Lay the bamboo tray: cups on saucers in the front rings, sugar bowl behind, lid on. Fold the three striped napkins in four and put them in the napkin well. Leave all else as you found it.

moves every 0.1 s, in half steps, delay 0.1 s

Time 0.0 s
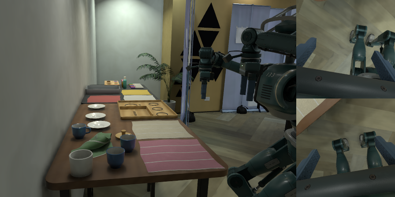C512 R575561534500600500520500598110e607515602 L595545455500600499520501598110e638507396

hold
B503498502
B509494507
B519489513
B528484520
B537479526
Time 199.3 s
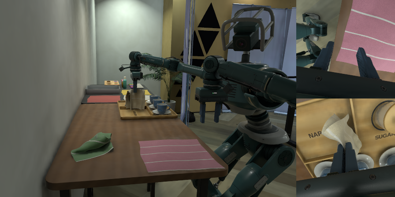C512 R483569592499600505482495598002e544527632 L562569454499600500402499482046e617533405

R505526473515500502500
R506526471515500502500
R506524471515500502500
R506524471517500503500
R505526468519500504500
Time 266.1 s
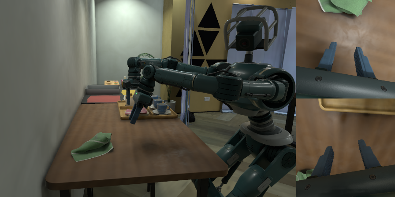C512 R485574536500598482591508541049e537525601 L486576473462593496481497598036e568532432

R490502478497524498500 L473504510497516505500
R492502479497522498500 L476502509497514505500
R493502480497520501500 L482502508498510503500
R494502483497518501500 L485502505498508503500
R495502485498514499500 L492500502
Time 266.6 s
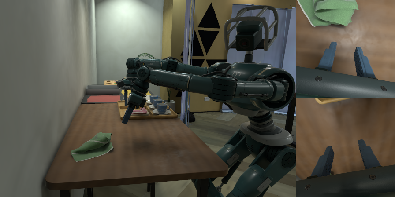C512 R482575530497598479598507520049e536525597 L479577475459591498495500600036e565533437

R495502488498514499500
R496502491498512499500
R497500493498508499500
R498500496500504500500
R499500497
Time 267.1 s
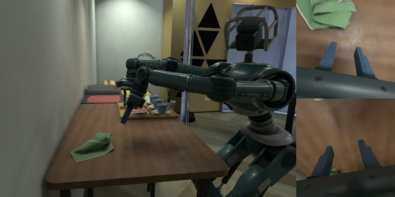C512 R481575527496597478599506508049e535525594 L478577476458591499497500600036e565533437

hold
hold
B501501500
B507504503
B519511508
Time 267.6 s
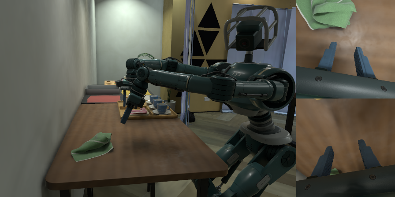C512 R481575526495598478599507508049e535525594 L478577475458591499497500600036e565533437

B533518513
B543524517
B549527520
B550528521
B547526519
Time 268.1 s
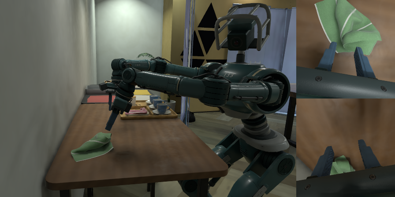C512 R464575503496598478599507514049e517525576 L464577451458591496491500600036e555533421

B539522515
B527515511
B513507506
hold
hold
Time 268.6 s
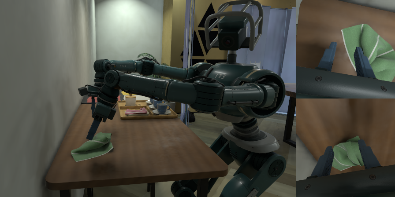C512 R452575484498598479598506518049e499525556 L454577433458591495487500599036e545533404

hold
hold
hold
hold
R500502500499494502496
R499502497497488505500
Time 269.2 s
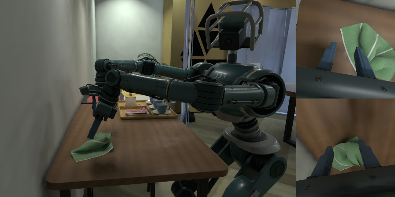C512 R453575485497598478598507518049e500525557 L454577433458591494487500599036e545533404

R499502497498484508500
R498502499498482508500
R497504498495480509500
R498504496494478510500
R498504496496474511500
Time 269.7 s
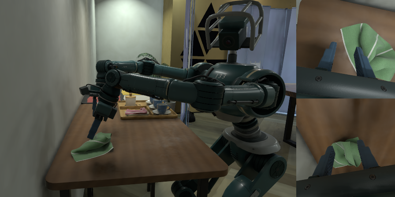C512 R452576484494596474593515534045e500526559 L454577433458591494487500599036e545533404

R498502496496472511500
R498504496495472513500
R499504495495470513500
R499504495495468513500
R498504496494466515500
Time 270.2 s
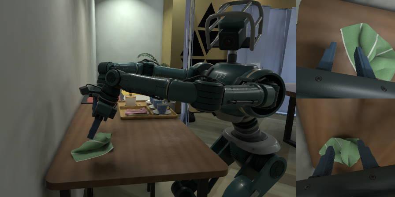C512 R452577483491594467578527556045e499528563 L454577433458591494487500599036e545533404

R498504496494466515500
R499504495494466515500
R499504495494466515500
R500506496494466515500
R500506496494466515500
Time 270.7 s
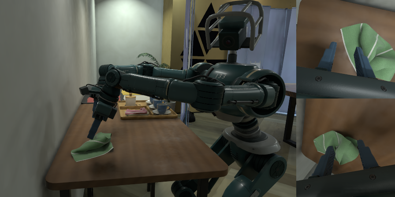C512 R451578481490590459553540575045e499532567 L454577433458591494487500599036e545533404

R499504495494466515500
R499504495494466515500
R500506493494468515500
R501506494495470513500
R500506496495470513500
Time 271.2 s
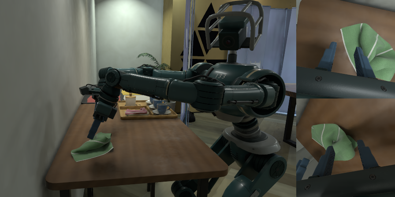C512 R451579480492586450521550584045e499536569 L454577433458591494487500599036e545533404

R499506495495470513500
R499508495496472511500
R500508493496476511500 L498502499
R500508496495478509500 L497504501
R500506496495480509500 L495508501
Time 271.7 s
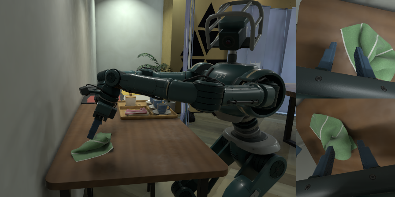C512 R451581478496583445494555583045e499540569 L454577433458591494487500599036e545533404

R499508495498482508500 L490512501
R500508493498486508500 L488516500
R501508494497488505500 L487518502
R500508496498492503500 L485520502
R499510495499494502500 L484522500
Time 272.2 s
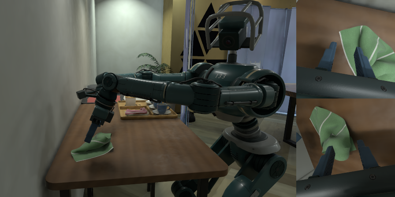C512 R451583477499581442479557580045e499543568 L451581434458591494487500599036e543535406

R500512493 L484524500
R500512493 L483524501
R498514492 L483524501
R500516488 L485524502
R501518487 L486522501
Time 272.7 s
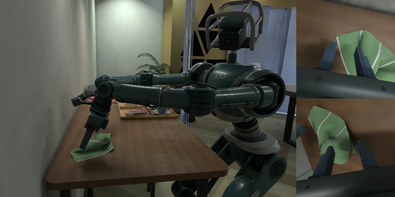C512 R451586475499581441477557579045e499544566 L447587434458591495487500599036e540538411

R499518486 L486520501
R498518487 L488518500
R500516488 L490516501
R501514491 L493516500
R500510493 L493516500
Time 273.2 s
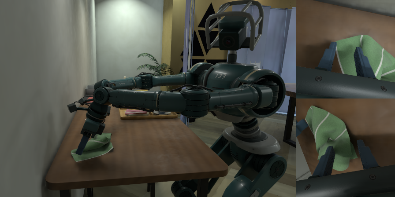C512 R451591471500581441477557579045e499547563 L443592434458591495487500599036e538541415

R499508495 L494516499
R500506496 L495514501
R499504497 L495512501
R500504496 L495510501
L496510500
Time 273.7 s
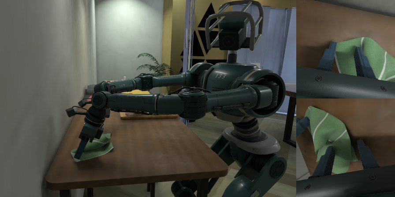C512 R451593470499581441477557579045e499548561 L442596434458591494487500599036e537543417

L498508499
R500500500
hold
hold
R500500500500500500492
hold
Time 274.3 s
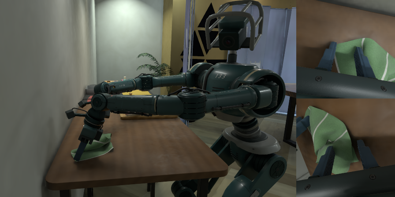C512 R451593470499581441477557579045e499548561 L441597434458591494487500599036e537544418

hold
hold
R500500500500500500492
hold
hold
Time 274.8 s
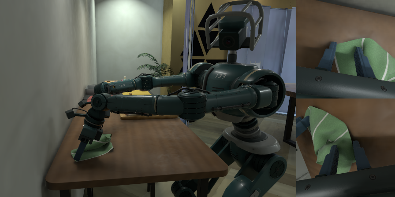C512 R451593470499581441477557579029e499548561 L441597434458591494487500599036e537544418

hold
R500500500500500500490
R500500500500500500490
hold
R500500500500500500503
R500500500500500500494
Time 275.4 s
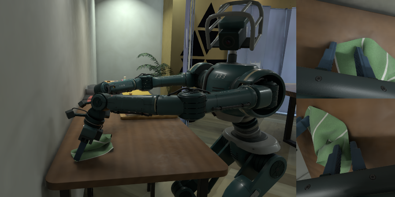C512 R451593470499581441477557579019e499548561 L441597434458591494487500599036e537544418

hold
hold
hold
R500500500500500500493
R500500500500500500493
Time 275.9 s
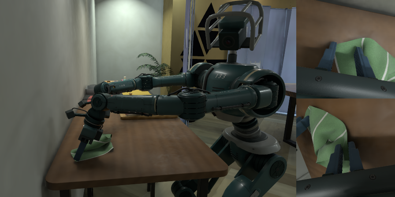C512 R451593470499581441477557579013e499548561 L441597434458591494487500599036e537544418

R500500500500500500495
R500500500500500500495
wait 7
L498504499
L496506500
L497508501
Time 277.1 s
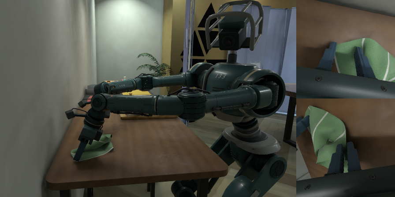C512 R451593470499581441477557579008e499548561 L441598434458590494487500599036e537544418

hold
L500508500
hold
L498510499
L498508499501500498495
L500508500
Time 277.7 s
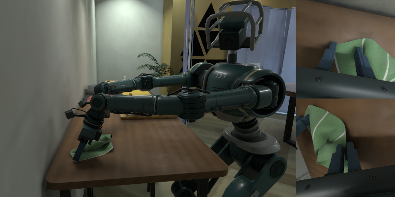C512 R451593470499581441477557579008e499548561 L441598434458590495487500599036e537544419

hold
hold
L500510500500500500495
hold
hold
hold
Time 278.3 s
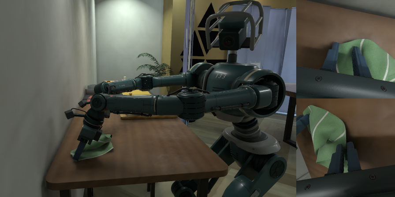C512 R451593470499581441477557579008e499548561 L440598434457590495487500599027e537544419

L501510498499500497495
hold
hold
hold
L503510499500500500495
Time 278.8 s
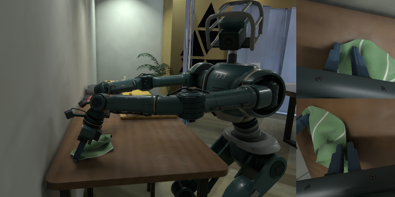C512 R451593470499581441477557579008e499548561 L440598434458590494487500599022e536544419

hold
L501510498
hold
L501510498499498497495
hold
